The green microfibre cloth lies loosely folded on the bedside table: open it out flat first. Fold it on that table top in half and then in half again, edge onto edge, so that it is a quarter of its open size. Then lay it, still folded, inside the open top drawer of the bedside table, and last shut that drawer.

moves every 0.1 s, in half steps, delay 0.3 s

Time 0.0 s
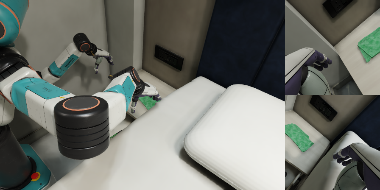C544 R512663407500600500569500572093t515490622i521603619m504605623r487605619l472601598e480585313 L458689501500600500431500428093t515510622i521397619m504395623r487394619l472398598e378687461

hold
R500498500 L500498500
R506498501
R514498503502504498500e504516499
R521498507505506497500e506534493
R530496511507506497500e510546494
R537496517507508495500e513552497
R541496520507508495500e516564502
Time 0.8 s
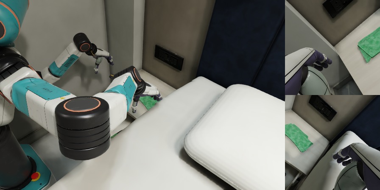C544 R514663407500600500570499571093t515490622i521603619m504605623r487605619l472601598e480586313 L458689501500600500431500428093t515510622i521397619m504395623r487394619l472398598e378687461

R545498527507510497500e522572511
R548494533509510498500e527576518
R546496541509510498500e528582531
R543496553506508499500e533584546
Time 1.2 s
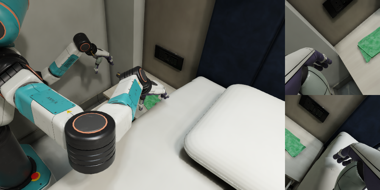C544 R521663411503600506574494567093t515490622i521603619m504605623r487605619l472601598e483598313 L458689501500600500431500428093t515510622i521397619m504395623r487394619l472398598e378687461

R539492562506506499500e534580559
R533492573506504501500e535576574
R525488581e535566588
R516478592502500502500e535552598
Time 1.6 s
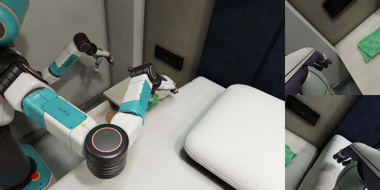C544 R532662420504599511578490561093t515490622i521603619m504605623r487605619l472601598e489616319 L459689501500600500431500428093t515510622i521397619m504395623r487394619l472398598e378687461

R506470600e533538608
R497464604498496500500
R486458606496494499500
R476452603496492499500
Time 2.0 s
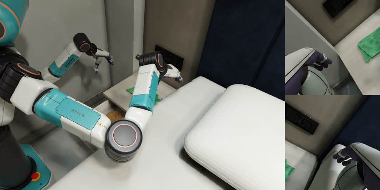C544 R538659438502599513580490560093t515490622i521603619m504605623r487605619l472601598e497631338 L459689501500600500431500428093t515510622i521397619m504395623r487394619l472398598e378687461

R470446598494492499500
R465444590493492496500
R461444581493490494500
R459446571493490494500
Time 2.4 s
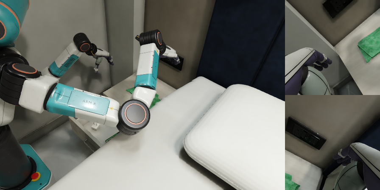C544 R534649464501599510576493564093t515490622i521603619m504605623r487605619l472601598e502633371 L459689501500600500431500428093t515510622i521397619m504395623r487394619l472398598e378687461

R462450559495492497500
R464456549495494497500
R471464537495496495500
R478472526497496495500
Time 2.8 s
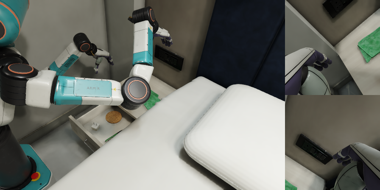C544 R527638480503600505572494569093t515490622i521603619m504605623r487605619l472601598e502629386 L459689501500600500431500428093t515510622i521397619m504395623r487394619l472398598e378687461

R484482515498498498500
R492492506
hold
hold
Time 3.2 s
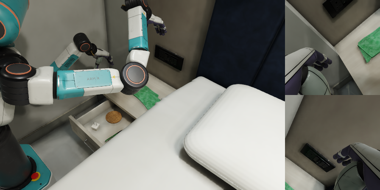C544 R520630489506600501569495572093t515490622i521603619m504605623r487605619l472601598e500623398 L459689501500600500431500428093t515510622i521397619m504395623r487394619l472398598e378687461

hold
R499504504
R499516512502498500500e492522508
R499532520504496499500e487538513
R500550529506496499500e482552514
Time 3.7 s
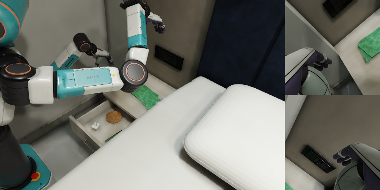C544 R520629489506600501569495572093t515490622i521603619m504605623r487605619l472601598e500622398 L459689501500600500431500428093t515510622i521397619m504395623r487394619l472399598e378687461

R498566534508498500500e475566519
R498584536509498498500e465582519
R499598533511500498500e456590515
R498610526508502500500e446596510
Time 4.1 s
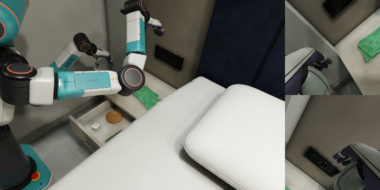C544 R520638495506600505567492573093t515490622i521603619m504605623r487605619l472602598e497630401 L459689501500600500431500428093t515510622i521397619m504395623r487394619l472399598e378687461

R496622518506504499500e439598507
R494630507504504499500e433598499
R494632492502506498500e428592494
R491628484498508500500e427582489
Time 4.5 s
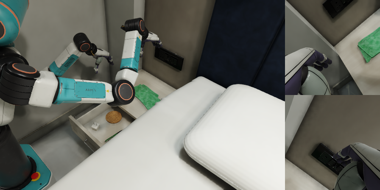C544 R519661502506599511568487572093t515490622i521603619m504605623r487605619l472602598e488649405 L459689501500600500431500428093t515510622i521397619m504395623r487394619l472399598e378687461

R487620477496508499500e429568488
R486606472496506499500e436556485
R486586472496504499500e448542486
R489564477494504499500e461530489
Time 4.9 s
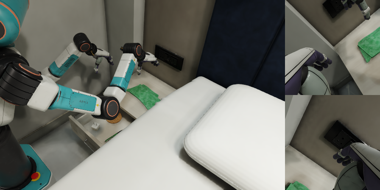C544 R517694499507599510572488569093t515490622i521603619m504605623r487605619l472602598e468672403 L459689501500600500431500428093t515510622i521397619m504395623r487394619l472398598e378687461

R493536486e479516495
Re492506498
R500500498
hold
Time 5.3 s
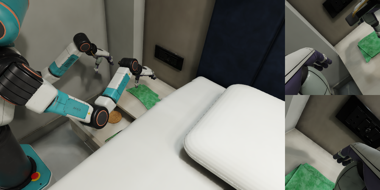C544 R515708494508599507573489567093t515490622i521603619m504605623r487605619l472602598e461679401 L459689501500600500431500428093t515510622i521397619m504395623r487394619l472398598e378687461

hold
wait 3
R498496500
hold
hold
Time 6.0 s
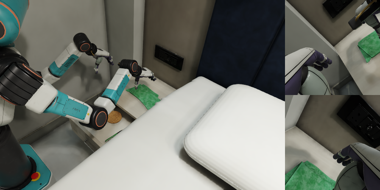C544 R515709494508599507573489567093t515490622i521603619m504605623r487605619l472602598e460680401 L459689501500600500431500428093t515510622i521397619m504395623r487394619l472398598e378687461

hold
L502500500
L512502501500504500500
L533504501502512500500e510490519
L552506504502518500500e517482533
L568510509502522500500e526474541
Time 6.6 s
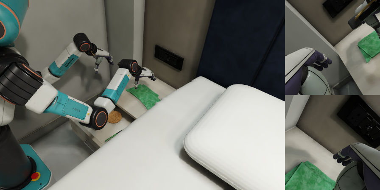C544 R515708494508599507573489567093t515490622i521603619m504605623r487605619l472602598e459680400 L459689502500600500431500428093t515510622i521397619m504395623r487394619l472398598e378687461

L577514513500526498500e528468547
L580516518500526498500e529460552
L575516523500522500500e531456552
L564514527498518500500e528456549
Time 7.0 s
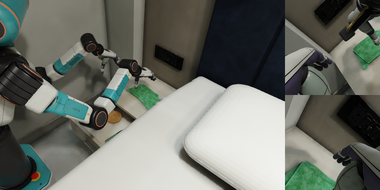C544 R515708494508599507573489567093t515490622i521603619m504605623r487605619l472602598e459680400 L472691503499600501421500439093t515510622i521397619m504395623r487394619l472398598e384681470

L550512532498514498500e521460544
L536506531498510498500e517464535
L523504524e511472525
L513502515500502498500
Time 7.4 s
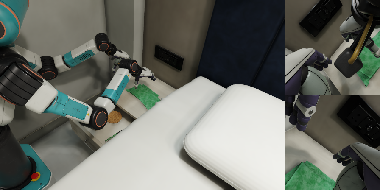C544 R515708494508599507573489567093t515490622i521603619m504605623r487605619l472602598e459680400 L487695508499600500412499452093t515510622i521397619m504395623r487394619l472398598e391671481

L505500507
hold
hold
hold
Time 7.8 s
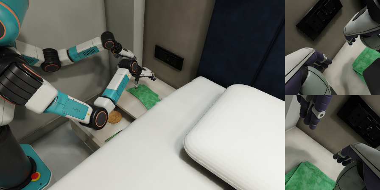C544 R515708494508599507573489567093t515490622i521603619m504605623r487605619l472602598e459679400 L492696513499600500411499455093t515510622i521397619m504395623r487394619l472398598e392667484

hold
hold
L498496500
hold
L500498500
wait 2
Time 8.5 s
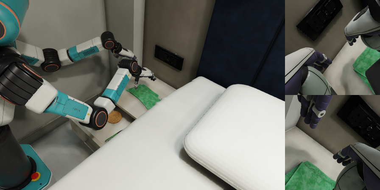C544 R515708494508599507573489567093t515490622i521603619m504605623r487605619l472602598e459680400 L492696513500600500410500455093t515510622i521397619m504395623r487394619l472398598e392668484

R501502496t500503500i500497501m500497500r500497500l500498501 L502504500502508500500
R503508495502498498500t500507500i500494502m500493500r500493500l500495503e510502484 L506510501506516501500
R504514491505496495500t500510500i500491503m500490500r500490500l500493504e513504470 L508516502508524502500
R505518487506496493500t500511500i500490503m500489500r500489500l500494503e510506465 L510520502509532504500
R505518487508496494500t500511500i500489502m500489500r500489500l501493503 L511522505511534505500
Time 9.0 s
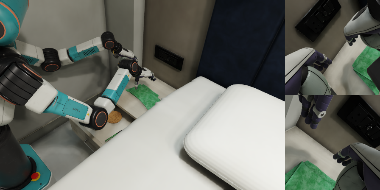C544 R515709494508599507573489567093t515492622i521602619m504604623r488604620l472600599e459680400 L492697513500600501409500459093t515510622i521397619m504395623r487394619l472398598e392667484

R505518487508494494500t500511500i500489501m500489500r500489500l501492503 L512524503512534503500
R505518487506494493500t500510500i500489501m500489500r500489500l501491503 L512522503512534503500
R506518485505496495500t500508500i500490500m500488500r500489500l500490503 L512520503512534503500
R505518487505496495500t500506500i500489500m500488500r500489500l500491502 L512524501512534503500
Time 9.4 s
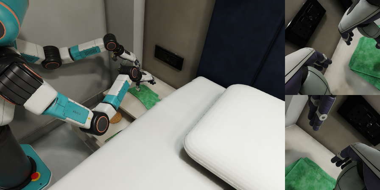C544 R516713491512598512570482569070t515505622i521589623m504590623r488590620l472592603e461681394 L494702514498600509402499482093t515510622i521397619m504395623r487394619l472398598e393665486

R505516489505496495500t500505500i500490500m500488500r500489500l500491502 L514526501514532503500
R502516490505496497500t500506500i500492500m500495500r500495500l500491501 L524530495516526500500
R501514494503498497500t500507500i500495500m500495500r500494500l500492501 L531538489521520499500
R500512498t500508500i500496500m500496500l500494500 L537542484523518497500
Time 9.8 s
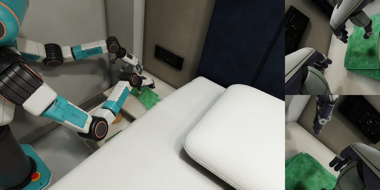C544 R518718488517597517566476571044t515515622i521575623m504574623r488575620l472579607e461683387 L498708515499598521401497511093t515510622i521397619m504395623r487394619l472398598e397661487

R500512500t500508500l500497500 L538544484524518495500e530490478
R500510500t500506498i500494499m500496499 L535546483522514495500e532484478
R500510500t500501500i500499500m500499500 L530544486519512496500e534480477
R500508500t500501500 L518538492513508499500e532482478
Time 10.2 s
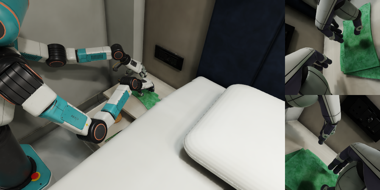C544 R518721488518597519565474571030t515524622i521569623m504568623r488569620l472571608e460684386 L506717513505593536403496525093t515510622i521397619m504395623r487394619l472398598e403659482

R500508500m500501500 L505538497504502499500e525486481
R500504500i500501500m500501500 L500526498e518488486
Rt500501500 L500514498e513490489
R498502500 L500508500
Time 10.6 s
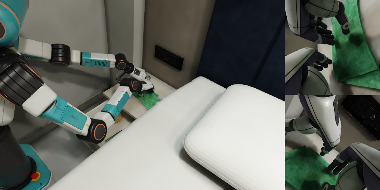C544 R518723488518597519565474571026t515526622i521567623m504567623r488569620l472571608e460684386 L510726511509589544405494530093t515510622i521397619m504395623r487394619l472398598e409656478

hold
hold
hold
R500504500
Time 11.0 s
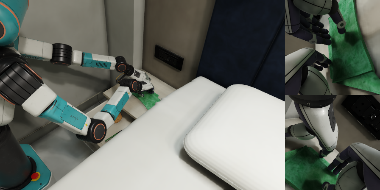C544 R518723488518597519565474571026t515527622i521568623m504568623r488569620l472571608e459684386 L511728511510589545405496530093t515510622i520396619m504395623r487394619l472398598e412653476

R500508500 Li502500500
R500512500
R498512498
R494506492 Li502501500
R489504487
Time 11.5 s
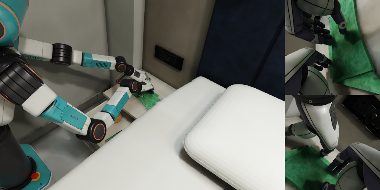C544 R518725488518597519565474571026t515527622i521568623m504568623r488569620l472571608e459684387 L511728511510589544405496530093t515510622i520396619m504395623r487394619l472398598e412654476

R485504484
R484504482t499497501 Li502501501
R484504482t499495501
R482504480 Li502502501
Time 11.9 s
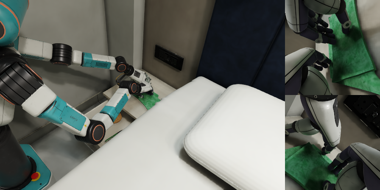C544 R517726486518597519565474571023t515530621i521568623m504568623r488569620l472571608e458685385 L511728511510589544405496530093t515510622i521396619m504395623r487394619l472398598e412654476

R482506480500502502500t499493501
R482506480500504502500t499492502
R480506479500506500500t499491502
R478506479500508500500t499490503
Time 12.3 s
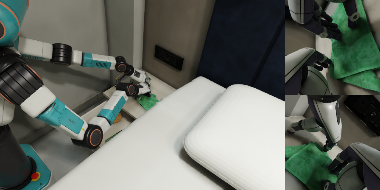C544 R513726482518596519566474571022t515531621i521568623m504568623r488569620l472571608e455688380 L511728511510589544405496530093t515510622i521396619m504395623r487394619l472398598e412654476

R482506481498508500500t499489503
R489506485t499488503
R494506490498502502500t499487502
Rt499487502
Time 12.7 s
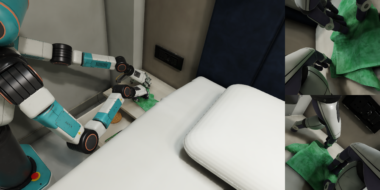C544 R509726478519596519569473567021t515532621i521568623m504568623r488569620l472571608e450690377 L511728511511589544405496530093t515510622i522396619m504395623r487394619l472398598e412654476

Rt498486502 Li500502500
Rt498486503
Rt498485503
R497506497t498485503 Li500503501
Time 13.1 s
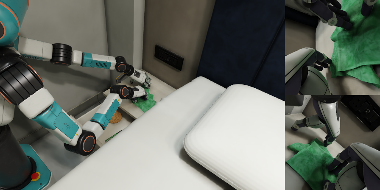C544 R509726477519597518570474566022t516530621i521568623m504568623r488569620l472571608e449690376 L511728511511589544405496530093t515510622i522396619m504395623r487394619l472398598e412654476

R497498497t498485502 L496504501i500506502
R494490499t498485502 Li499507502
R491484496500500500500t498487502 Li499508502
R487484495t500501500 Li500508502
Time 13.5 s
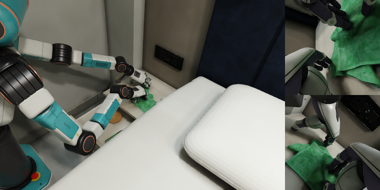C544 R509726477519596518570474566024t516529622i521568623m504568623r488569620l472571608e449690377 L511728511511589544405496531093t515510622i522396618m504395623r487394619l472398598e412654476

R493488496t501509499 Li501509502
Rt501511498 Li501509502
R500498500 Li501509502
Rt501504499
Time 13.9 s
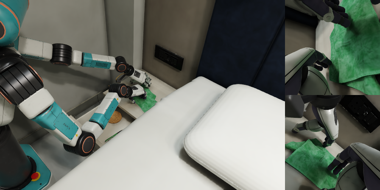C544 R507723476519597518570474566038t513515624i521568623m504568623r488569620l472571608e449691376 L511728511511589544405496530093t515510622i520400620m504395623r487394619l472398598e412654476

hold
Rt500501500
Li502505501
hold
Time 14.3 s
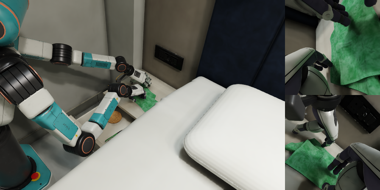C544 R506723476519597518570474566026t515526622i521568623m504568623r488569620l472571608e448691375 L511728511511589544405496530093t515510622i520406621m504395623r487394619l472398598e412654476

hold
Li502505501
hold
R503500503 L494502501
R509498506 L494498501
R514498511 L495494497
R518498512 L495490493e485502519
R514502509 L497492485i500501500e485502519
R509504506 L496496481i499492499e487504513
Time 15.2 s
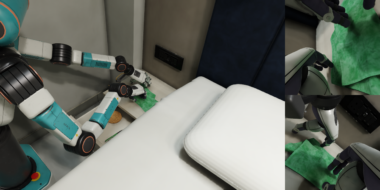C544 R508723477519597518570474566026t515527622i521568623m504568623r488569620l472571608e450690377 L511727511510589544405496530093t515510622i522409622m504395623r487394619l472398598e410655478

R503510503 L496508483i499488498e495504503
R500512500 L497512493i499488497e503500495
R498516500 L500510498i500492498e507496495
R498516500 L500508498i501495498e505496497
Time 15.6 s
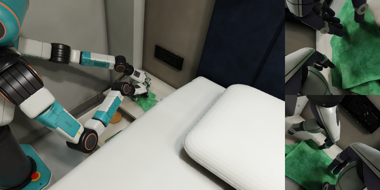C544 R511723479519597518570474566026t515527622i521568623m504568623r488569620l472571608e451689379 L510726508509589545405495530093t515510622i522409622m504395623r487394619l472398598e408655480

R497510495 L498506500i501496499e502498498
R494506492 Li502497499
R489506487
R484504480500502500500
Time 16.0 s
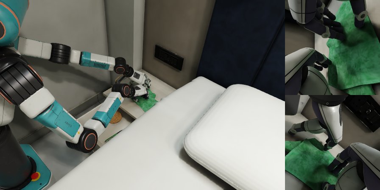C544 R510726479519597518570474566025t514527622i521568623m504568623r488569620l472571608e450690379 L510728507510589544405496530093t515510622i520397619m504395623r487394619l472398598e409655480

R481502477t500496501 Li503499500
R479502477
R481504475t500495501e490504473 Li503500500
R481504475500502500500t500494501e490504473
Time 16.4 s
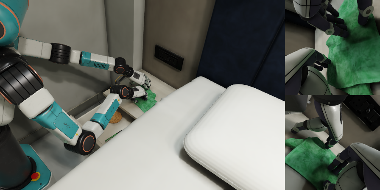C544 R508727477519596518570474566023t515530621i521568623m504568623r488569620l472571608e448691376 L510728507510589544405496530093t515510622i520395618m504395623r487394619l472398598e409655480

R484502480t500494502
R487502485t500493502 Li503501501
Li503502501
Rt500493501
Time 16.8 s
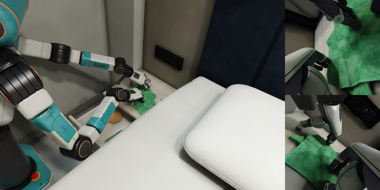C544 R504727472519596518571473565023t515530621i521568623m504568623r488569620l472571608e446692371 L510728507510589544405496530093t515510622i521395618m504395623r487394619l472398598e409654480

Li503502501
hold
Rt499493502 Li503503501
hold
Rt499493502
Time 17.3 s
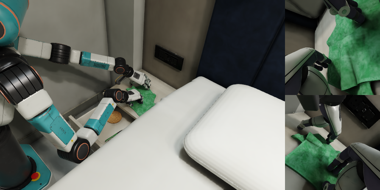C544 R502727470519596518571474565025t515528621i521568623m504568623r488569620l472571608e444692369 L510728507510589544405496530093t515510622i521395619m504395623r487394619l472398598e409655480

Le501512486
Rt499492502 Li503503501e501518480
Li502503501e500516482
R498506498 Le502512484
Rt499492501 Li502503501e502512482
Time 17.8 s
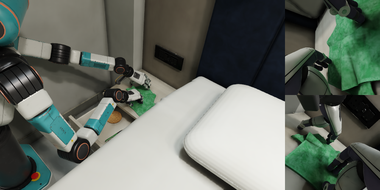C544 R502726470519596518571474565025t515528622i521568623m504568623r488569620l472571608e445692369 L510728507510589544405496530093t515510622i522396619m504395623r487394619l472398598e408655479

Le502512480
Li501504501
Li501504501
Li501506501
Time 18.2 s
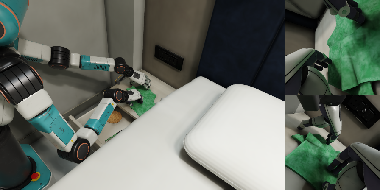C544 R502726470519596518571473565025t515528622i521568623m504568623r488569620l472571608e444692369 L510728507510589544405496530093t515510622i522396619m504395623r487394619l472398598e408659476

Li501507502
Li501508502
Rt499492502 Li501508502
Li500510503
hold
Li500509502
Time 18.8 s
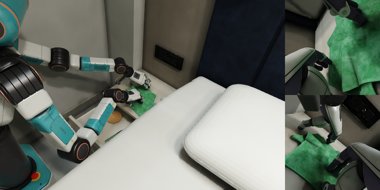C544 R502726470519596518571473565026t515527622i521568623m504568623r488569620l472571608e444692369 L510728507510589544405496530093t515510622i522400619m504395623r487394619l472398598e408660474

hold
R503506495498504502500 L490506506501496504500i501506501
R508506492498506502500 L485506511501490504500i501504501
R515506489500508500500 L478506516500484502500i501503500e480512514
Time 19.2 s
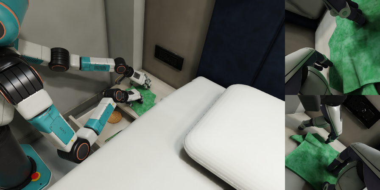C544 R502726470519596518571473565026t515527622i521568623m504568623r488569620l472571608e444692369 L510728507511589544405496530093t515510622i521405621m504395623r487394619l472398598e408660474

R522506484500512500500t497492501 L471506520497478503500i501502500e475512521
R524508483498514500500 L466506523497474503500e475512521
R527508481498516500500t496494500 L466506523497472503500e475510521
R529508482498516498500t496496500 L465506521497472503500e475508521
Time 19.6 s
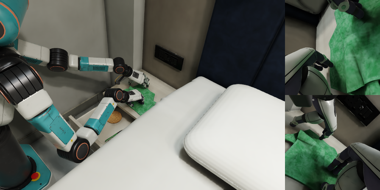C544 R505726468520597517575474561028t517525623i521568623m504568623r488569620l472571608e444692370 L506727510505590544402496520093t515510622i521407621m504395623r487394619l472398598e404662477

R530508486498514498500t495497500 L463506518497472503500
R535508490500514500500t496498500e517494506 L460506513500472502500i501503501
R539508490500514500500t496499500e532490503 L459506511500470502500
R541506493498514500500e526492510 L457506509500470502500i501504501
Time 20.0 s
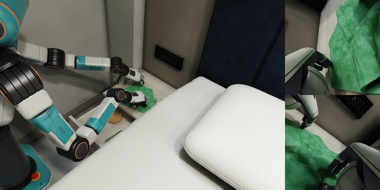C544 R510726466522597515581474553030t516523622i521568623m504568623r488569620l472571608e443693372 L500727513497591542400496502093t515510622i521405621m504395623r487394619l472398598e400664481

R540506497498514500500t498500501 L455506508499470504500
R542506497500514498500t499500501 L456506504497468503500
R541506499500512498500t500501501 L456506502497468503500
R540506505500508500500t501500501 L458506497499470504500
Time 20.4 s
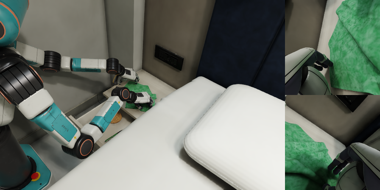C544 R518726465522597512586475544029t513524622i521568623m504568623r488569620l472571608e448691374 L492728515489591540402497481093t515510622i521405621m504395623r487394619l472398598e394668482

R539506509t501500501 L459506489500472502500
R539506511 L463506481500472502500
R540506515t501499501 L466506478499474504500
R539506517t502499500 L467506476499474504500i500503501
